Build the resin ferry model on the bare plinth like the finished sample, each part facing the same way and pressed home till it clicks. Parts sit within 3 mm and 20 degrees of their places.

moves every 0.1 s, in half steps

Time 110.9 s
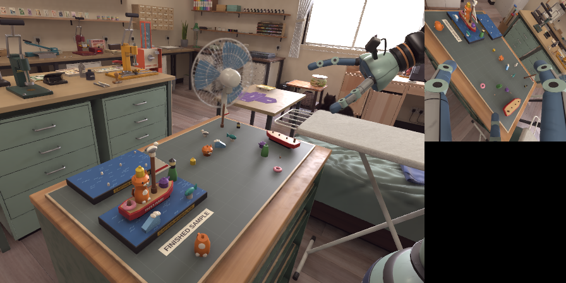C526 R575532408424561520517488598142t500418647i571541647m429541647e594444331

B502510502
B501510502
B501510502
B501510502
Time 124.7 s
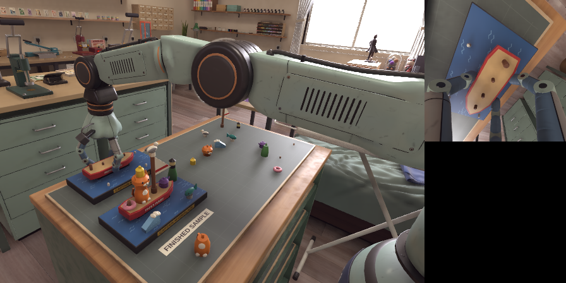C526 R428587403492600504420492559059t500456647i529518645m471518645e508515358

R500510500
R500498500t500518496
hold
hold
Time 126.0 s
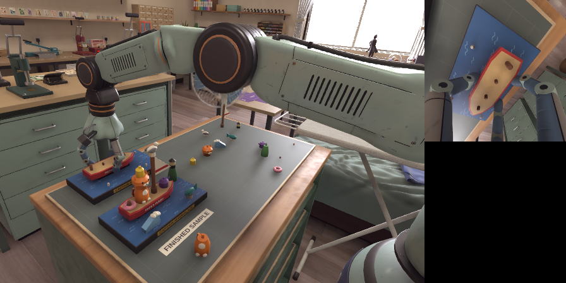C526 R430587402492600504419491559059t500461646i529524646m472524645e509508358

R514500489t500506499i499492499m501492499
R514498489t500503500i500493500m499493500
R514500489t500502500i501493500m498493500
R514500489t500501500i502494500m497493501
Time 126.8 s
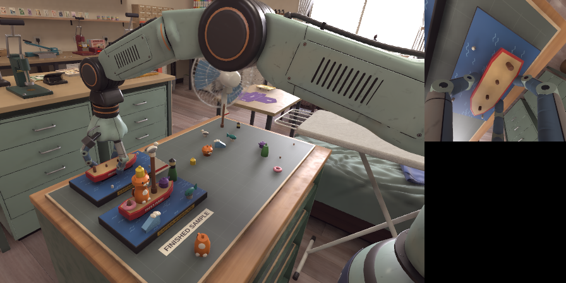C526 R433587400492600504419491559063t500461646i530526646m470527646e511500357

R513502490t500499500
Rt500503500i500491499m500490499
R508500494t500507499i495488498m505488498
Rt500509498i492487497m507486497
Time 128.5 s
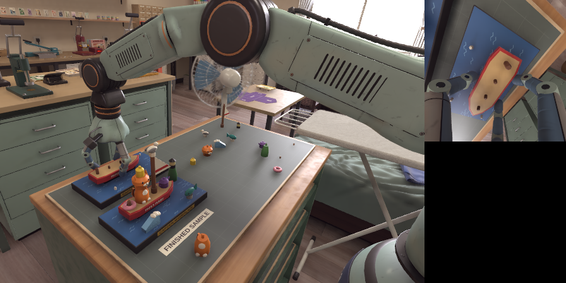C526 R435587399492600503419492559068t500456646i532525646m468526646e511498356

Rt500492500i513502500m486502500
Ri508500500m491500500
Rm496498500
hold
hold
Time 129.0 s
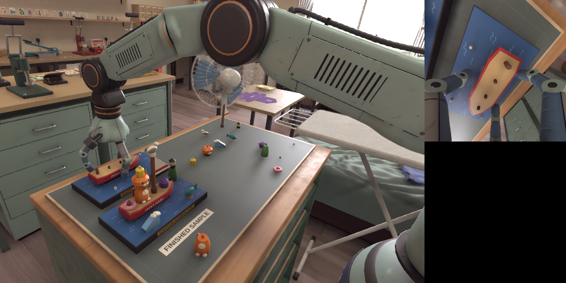C526 R435587399492600503419492559087t500448646i544526646m455526646e511498356

hold
R500484500t500507500i494496500m507496500
R500470500t500512500i490493500m511494500
R501476502499500498500t500512500i490493500m511494500
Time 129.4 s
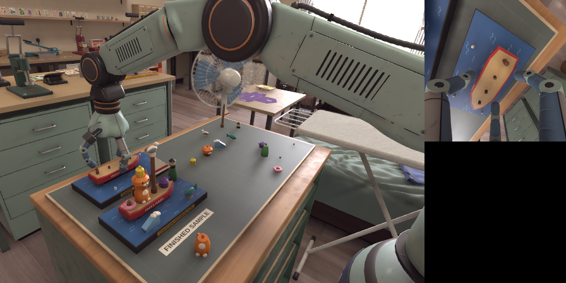C526 R435583399492600503419492559071t500457646i538522646m462522646e512496356

R501492502498500497500t500512500i490494500m510494500
R500500503499500496500t500512500i490494500m510494500
R500500503499500496500t500512500i490495500m510494500
R501500502498500497500t500502500i498499500m502499500
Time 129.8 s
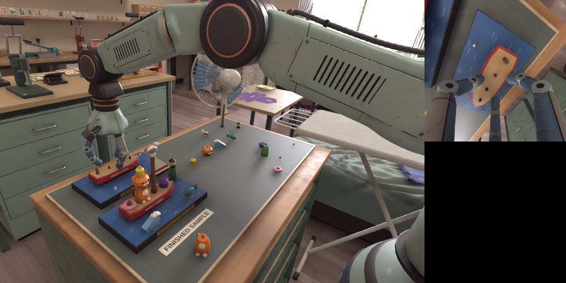C526 R435583399496600502419495559044t500471647i527515646m473515646e511499356

R502502503498500497500t500507498i491495497m509495497
R502500503499500496500t500502500i498499500m502499500
R502500503498500494500t500509497i491495497m509495497
Rt500500501i500500502m500500502
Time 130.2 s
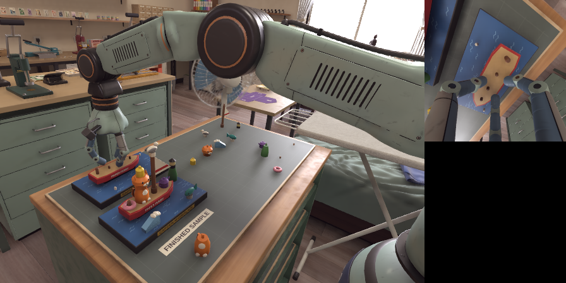C526 R436583400499600501419499559031t500477645i521512644m479512644e510502357

R501500502498500497500t500503499i496497499m504497499
R501500502t500496502i503502502m497502502
Rt500498501i502501501m498501501
hold
hold
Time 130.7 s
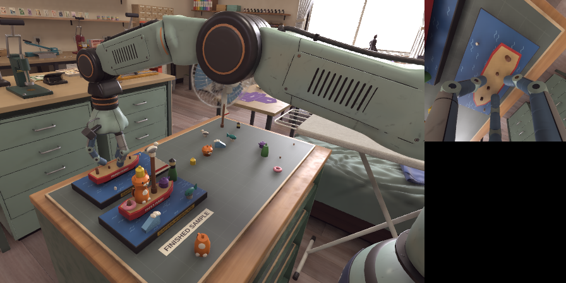C526 R436583400500600500419500559036t500474646i522513646m477513646e510505358

R500502500
R500506500
R498510501
R498510501
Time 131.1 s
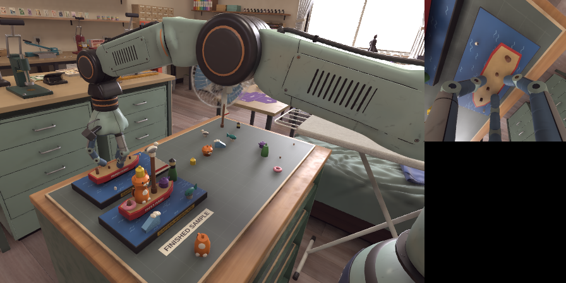C526 R436584400500600500419500559035t500474646i523512646m477512646e510505358

R500514500
R502518499
R500522500i501502501m500502501
R500526500
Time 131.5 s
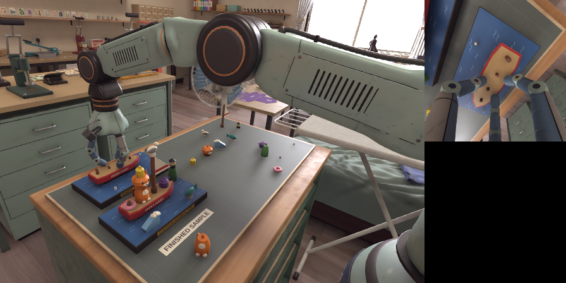C526 R436584400499600500419499559035t500474646i523513646m477513646e510506358

R500530500t500499501
R500532500i501502502m499502502
R500534500t500502500i498499500m503499500
R500530500t500506499i492496498m508496498
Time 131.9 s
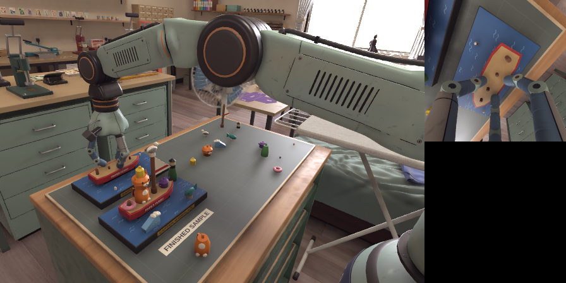C526 R436584400499600500419499559035t500474646i523513646m477513646e510506358

Rt500509496i488494495m512493495
R500528500t500509497i489494496
Rt500505499i496497498m505497498
Rt500494504i510505505m490506505
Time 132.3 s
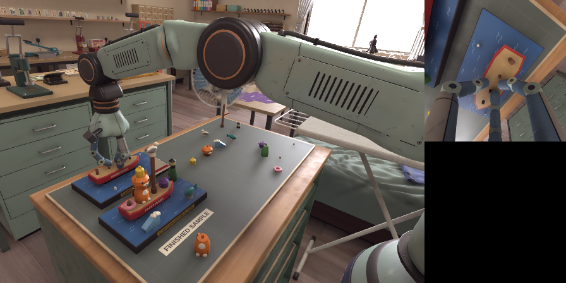C526 R437585399501600499419501559017t500479643i512507642m488507642e510507358

Rt500493504i511506505
R503510510504502502500t500489505i512507504m488507504
R522490516504506505500t500489504i512508503m488507503
R549474529508514511500t500488504i512508503m488507503
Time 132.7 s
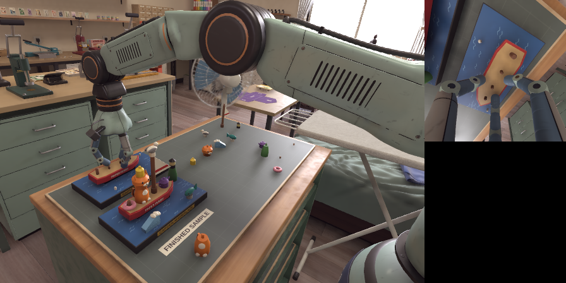C526 R439583402498600501421498561042t500469648i525514646m475514646e511501358

R572466541514526522500t500494501i505504501m495503501
R590468545515536527500t500502499i499500500m500500499
R603480548515542527500t500505498m502499499
R606490553511542522500m502499500
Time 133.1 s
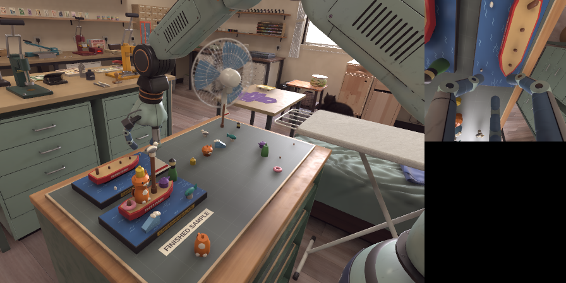C526 R459577413481597515443477579045t500469647i526516647m473515646e527474358

R606496553507542517500
R608500555504544512500i499499500
R605502554500542510500
R602504557498542507500
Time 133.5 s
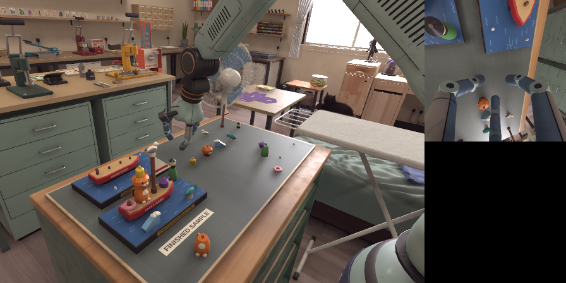C526 R482577426478595523474471592043t500470647i525515647m474515647e540464361

R602506557496542505500
R602508557495542504500
R603510556495542504500
R603512556495542504500
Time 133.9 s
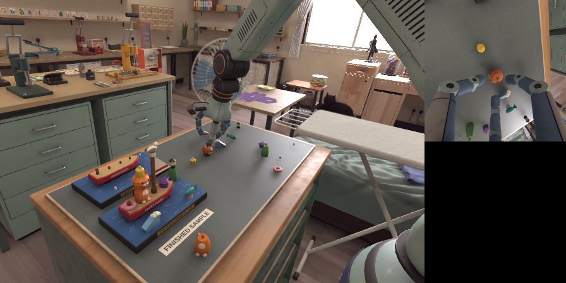C526 R504579438482595526505475597043t500470647i525515647m474515647e549462367

R603512556494544502500
R600514555491544502500
R600516558487542500500
R601516560482542496500
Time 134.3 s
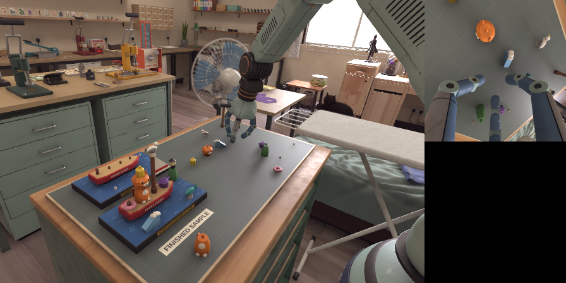C526 R527582451489597522536483592043t500470647i525515647m474515647e557464375

R600516558477542492500
R592516554474540492500
R579516546474534492500
R563516538480526493500
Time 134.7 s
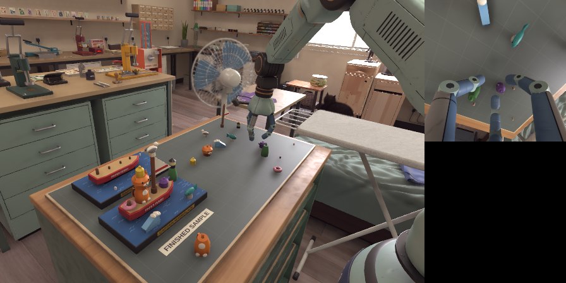C526 R546585461498600505560497580043t500470647i525515647m474515647e564475386

R549514529488516494500
R530510517493508498500
R512504506
hold
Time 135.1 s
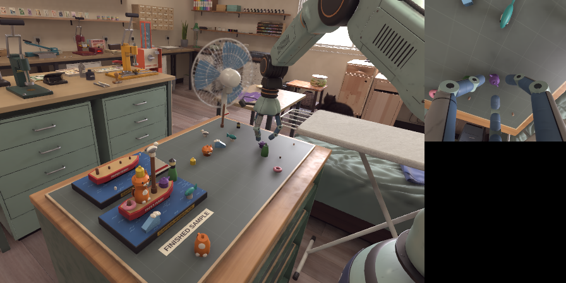C526 R551587465500600500564500577043t500470647i525515647m474515647e567481391

hold
hold
R504512499t500505500i495497500m505497500
R509526498
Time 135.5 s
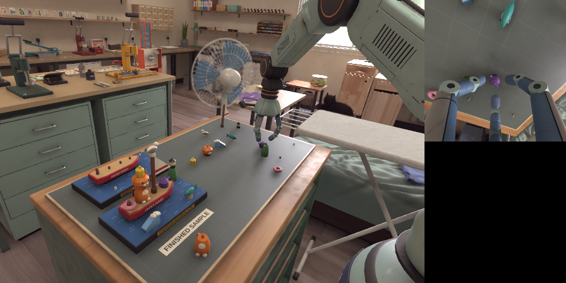C526 R552589464500600500564500577038t500473647i523513647m476514647e567481391

R506532498t500505500i495497500m505497500
R503528498t500505500i495497500m505497500
R502522499t500505500i495497500m505497500
R500516500t500505500i495497500m505497500
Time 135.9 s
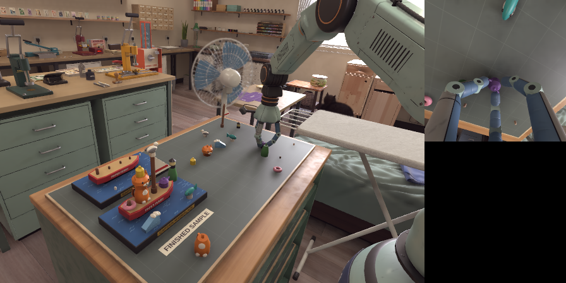C526 R553594464500600501564500577025t500479647i517510647m482510647e568484393

Rt500505500i495497500m505497500
Rt500505500i495497500m505497500
Rt500504498i494496497m506496497
Rt500514492i482489488m518489488
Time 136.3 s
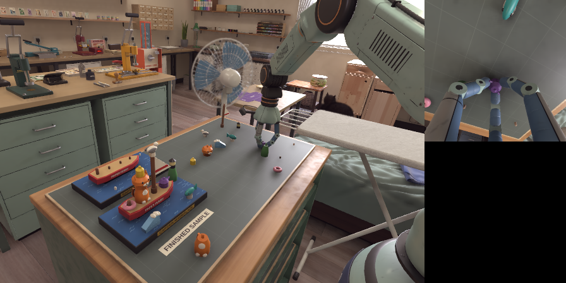C526 R553595464500600501564500577019t500482647i515508647m485509647e567485393

Rt500523486i471483478m529483478
Rt500526485i470483476m531483476
hold
Rt500524486
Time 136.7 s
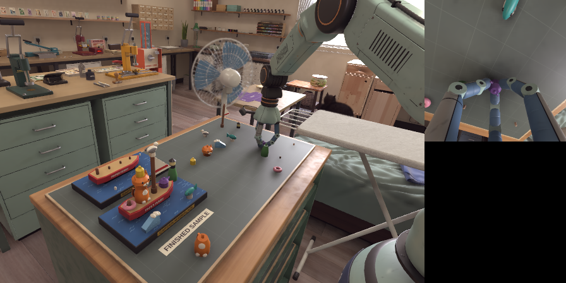C526 R553595464500600501564500577015t500484646i512508645m486507646e567485393

Ri472482478
hold
R497498500
R485484493500494500500
R469468485500482500500
R447466472500452500500
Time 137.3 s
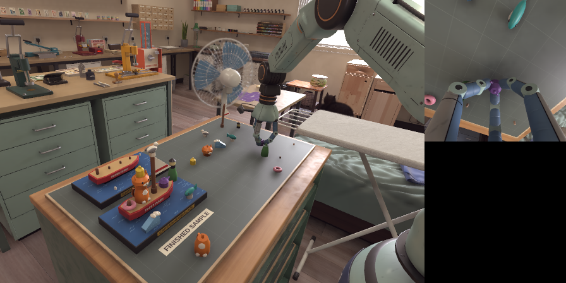C526 R549591463500600501559500581015t500484646i512508645m486507646e566482391

R428474463500424500500
R415478459500410500500
R414478457500408500500
R412480455500406503500
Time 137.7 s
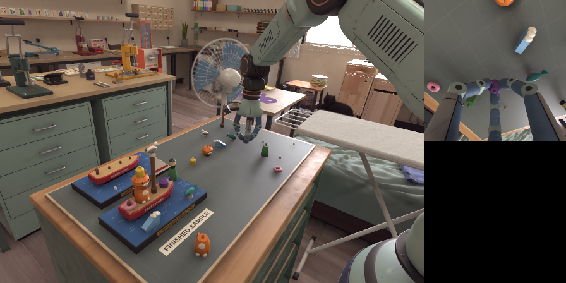C526 R532586454500600501501499600015t500484646i512508645m486507646e557477385

R414480457500406503500
R415482459500406500500
R414484457500406500500i473481478m532485476
R411484457501406502500
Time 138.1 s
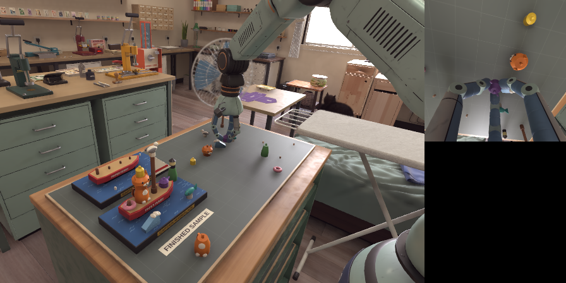C526 R513582444499600502435498576015t500484646i513508645m486508646e549474379

R414484457501408502500
R415486459500408500500
R412488455500404500500
R412488455501406502500
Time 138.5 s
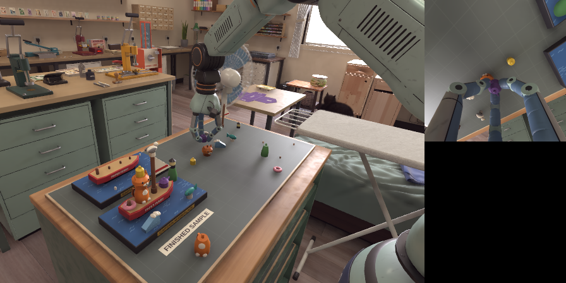C526 R494579434498600502401498515015t500484646i513508646m486508646e540474373

R414488457501408502500
R414490457500406500500
R412494458503406500500
R412496458503406500500
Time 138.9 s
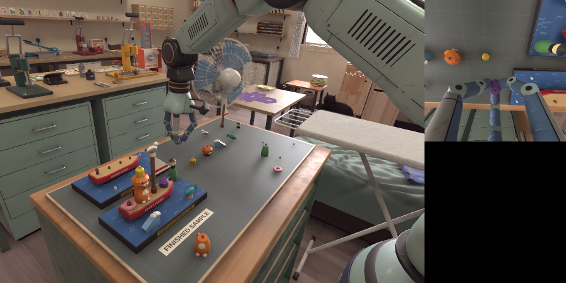C526 R475577425497600502415499448015t500484646i513508646m486508646e532478368

R412498458503406500500
R415502459503408500500
R418504459503410500500
R425510463501420502500
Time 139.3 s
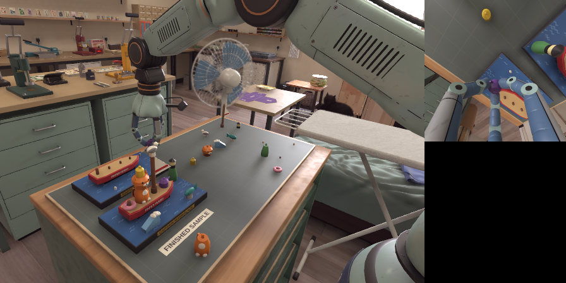C526 R456577416497600503468501405015t500484646i513508646m486508646e522485364

R437514469500434500500
R452518476502454499500
R465518483501474502500
R480512490
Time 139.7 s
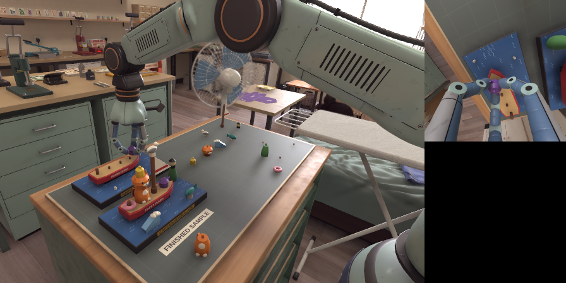C526 R445580410496600502505502400015t500484646i513508646m486508646e516494362

R493502498501498502500
hold
R501500502
hold
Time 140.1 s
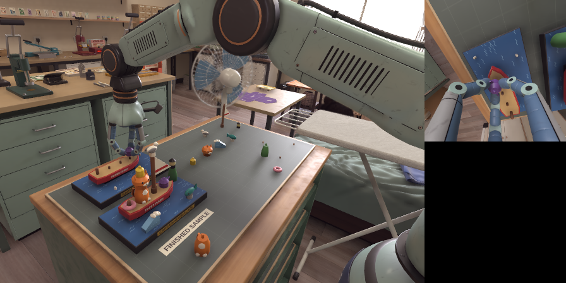C526 R444580410495600503506503400015t500484646i513508646m486508646e516494361

hold
R500500497499502498500
R501500494498504497500
R500504493499504496500
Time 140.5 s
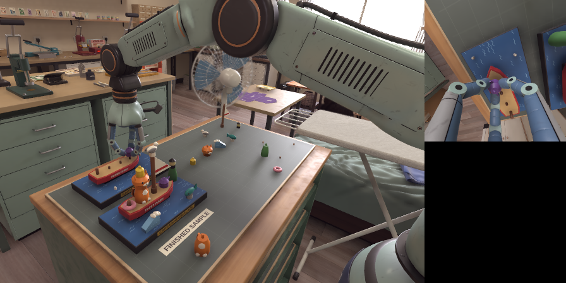C526 R444580409497600502504502400015t500484646i513508646m486508646e516495361

R499508496
R502510499
R501510502
R500510500
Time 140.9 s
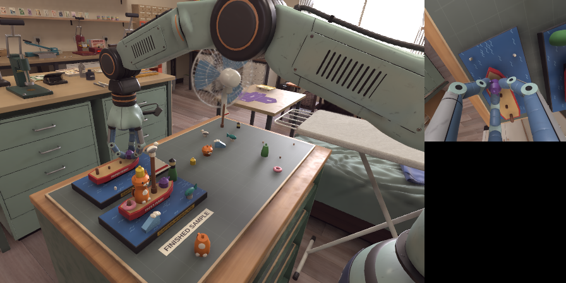C526 R444583409498600502503502400015t500484646i513508646m486508646e515496361

R500510500
R500510500
R500510500
R500512500
